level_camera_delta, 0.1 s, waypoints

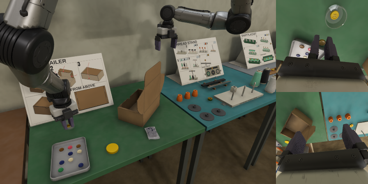R 154 242 974, 0 100 0, 89 0 46, 94. L -307 482 599, 0 100 0, 76 0 65, 17. Base. Camera 541, 0 48 88, 100 0 0

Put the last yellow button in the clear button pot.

R500500500 L483506547500536500496 B500501501
